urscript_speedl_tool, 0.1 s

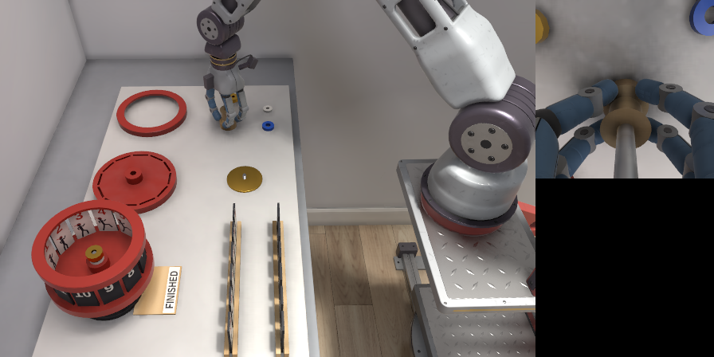R -98 758 951, 0 100 0, 62 0 -78, 13, tips 19 -13 147, 18 17 147, -18 18 147, -18 -16 146. Base. Camera 807, 0 72 70, 100 0 0

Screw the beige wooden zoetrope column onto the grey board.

speedl(in_tool([0.000, 0.000, 0.000, 0.00, 0.00, 0.00]), a=5)
rq_move(255)
set_thumb([0.001, 0.057, -0.016])
set_index([0.000, -0.012, -0.015])
set_middle([0.000, -0.072, -0.013])
set_ring([0.000, 0.015, -0.017])
set_base([0.000, 0.000, 0.00])
